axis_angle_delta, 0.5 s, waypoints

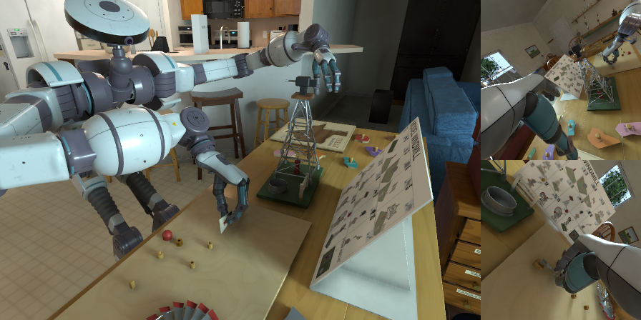R 715 -92 44, 15 -29 -95, 98 18 9, 0, tips 21 49 153, 33 68 155, 9 68 154. L 686 528 256, 20 -21 -96, -68 67 -29, 119, tips 21 14 152, 30 -130 154, 6 -130 154. Camera 1108 -537 491, -56 71 -44, 79 61 -2

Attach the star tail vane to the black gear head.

right position: 0.0 0.1 2.9; rotation: -0.96 -0.27 0.00 0.5; gripper: 0.0; thumb: 0.1 1.1 -0.3; index: -0.1 -0.6 -0.2; middle: -0.1 -0.5 -0.2
left position: 0.0 0.0 0.0
